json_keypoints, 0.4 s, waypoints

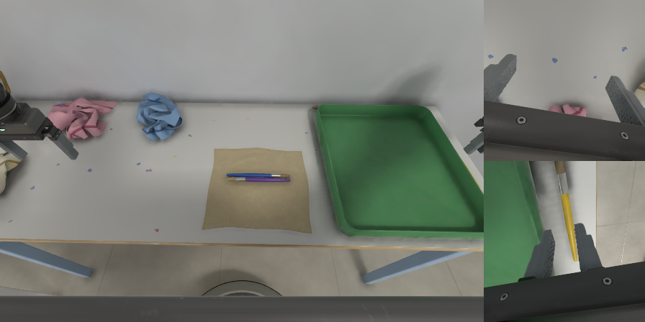R 513 -633 71, 0 0 -100, 8 -100 0, 26. L 445 451 137, 0 0 -100, 0 100 0, 110. Base. Head 0 55. Camera 123 0 567, 57 0 -82, 0 -100 0
{"right": {"points": [513.2, -632.4, 191.3, 510.9, -609.7, 71.2, 514.5, -655.5, 71.3]}, "left": {"points": [445.0, 450.8, 257.1, 444.9, 515.8, 137.1, 445.0, 385.8, 137.2]}, "base": [0.0, 0.0, 0.000], "head": [0.001, 0.959]}

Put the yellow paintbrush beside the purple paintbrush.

{"right": {"points": [510.4, -637.7, 134.4, 509.8, -614.4, 14.4, 510.3, -660.4, 14.3]}, "left": {"points": [444.8, 451.0, 257.1, 444.7, 516.0, 137.1, 444.9, 386.0, 137.1]}, "head": [0.002, 0.959]}
